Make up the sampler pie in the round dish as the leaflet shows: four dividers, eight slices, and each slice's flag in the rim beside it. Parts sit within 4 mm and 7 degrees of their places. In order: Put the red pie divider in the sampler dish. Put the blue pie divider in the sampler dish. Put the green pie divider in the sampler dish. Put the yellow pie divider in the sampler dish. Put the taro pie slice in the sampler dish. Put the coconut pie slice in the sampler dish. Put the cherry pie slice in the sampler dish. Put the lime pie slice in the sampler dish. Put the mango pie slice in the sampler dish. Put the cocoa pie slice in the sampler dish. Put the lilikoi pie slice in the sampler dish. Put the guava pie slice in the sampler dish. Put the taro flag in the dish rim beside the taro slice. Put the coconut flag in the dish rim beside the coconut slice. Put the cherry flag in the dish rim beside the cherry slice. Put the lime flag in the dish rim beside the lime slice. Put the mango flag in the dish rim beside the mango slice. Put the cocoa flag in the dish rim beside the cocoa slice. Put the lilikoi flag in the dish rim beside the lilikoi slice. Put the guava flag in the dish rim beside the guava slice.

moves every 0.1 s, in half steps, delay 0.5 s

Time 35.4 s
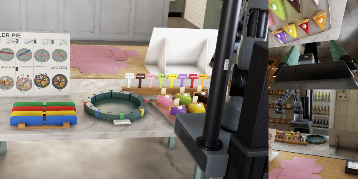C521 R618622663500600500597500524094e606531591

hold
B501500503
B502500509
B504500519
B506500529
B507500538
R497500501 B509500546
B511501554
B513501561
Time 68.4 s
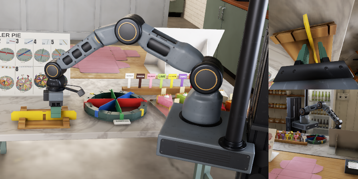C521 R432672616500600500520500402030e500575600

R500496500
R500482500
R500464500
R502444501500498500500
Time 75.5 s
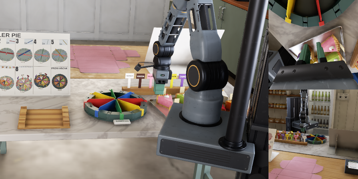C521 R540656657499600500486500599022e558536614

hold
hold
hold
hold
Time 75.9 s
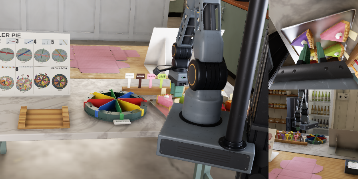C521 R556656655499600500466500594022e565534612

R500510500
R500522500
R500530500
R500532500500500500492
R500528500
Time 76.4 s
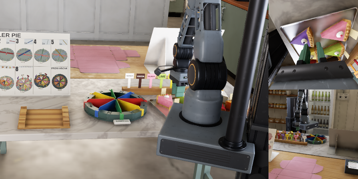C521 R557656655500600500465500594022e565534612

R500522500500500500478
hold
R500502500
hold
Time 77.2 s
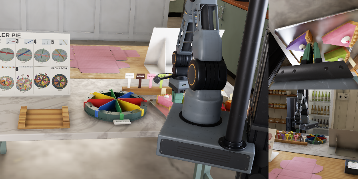C521 R557665655500600500465500594003e563538621

R497466501500498500500
R482442502500494500500
R459426504500488500500
R426440506500476500500
R396468508500466500500
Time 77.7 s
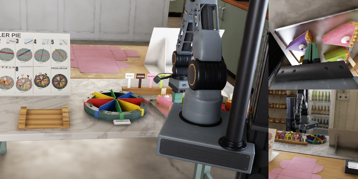C521 R557664655500600500465500594001e563538621

R377488512500462500500
R368498511499460502500
R366500510499458502500
R366502510500456500500
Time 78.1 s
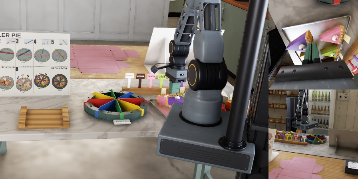C521 R551652655500600501459499591001e564533610

R366502510500456500500
R366502510499456502500
R366500510499458502500
R368500511499458502500
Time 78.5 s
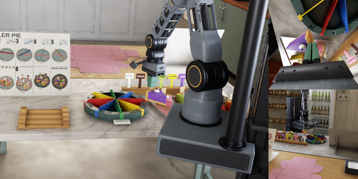C521 R529649657500600501438500578001e555535610

R374502510500458500500
R384504509500462500500
R406504507499470502500
R429506506499478502500
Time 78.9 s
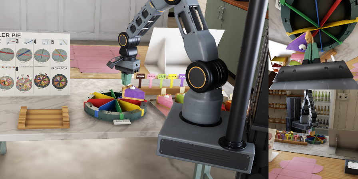C521 R497649660500600500414500551001e542541615

R462510503501488503500
R484516502502494501500
R494512501
hold
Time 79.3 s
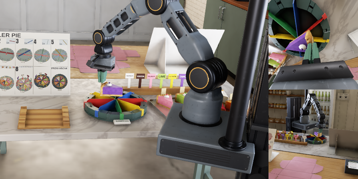C521 R474649662501600500404501528001e527551619

hold
hold
hold
R500502500
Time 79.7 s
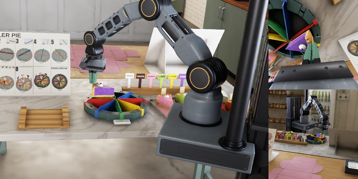C521 R464651662500600500401500517001e522557620

R500506500
R500512500
R500518500
R500526500
R500532500
R503534499
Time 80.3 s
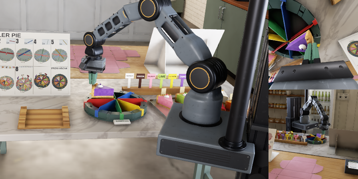C521 R464652663500600500401500517001e521558620

R503528499
R503522499
R503516499500500500515
hold
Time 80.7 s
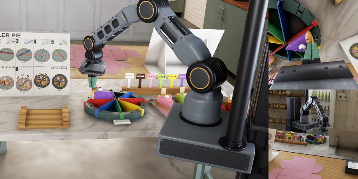C521 R464657663500600500401500517001e520560621

R500502500
R500502500
hold
hold
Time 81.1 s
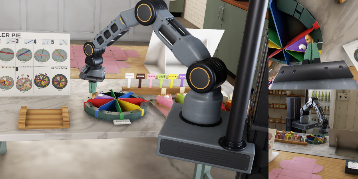C521 R464663662500600500401500517001e518562622

R500498500
R500484500
R500470500
R502460501
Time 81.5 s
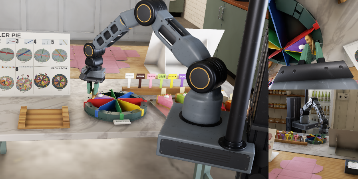C521 R464663662500600500401500517016e518563623

R509462504500502500500
R531474511500506500500
R557490519500510500500
R585498530500516500500
R607500538500520500506
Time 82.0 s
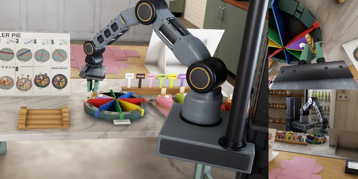C521 R464660662500600500401500517016e519561622

R619500541500524500500
R622500540498524499500
R622500540498524499500
R622500540501522498500
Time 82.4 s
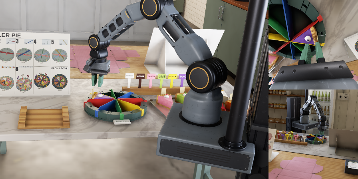C521 R469655664500600500402500520016e524556622

R622500540501522498500
R624500541500524500500
R624500541500524500500
R621498542499524497500
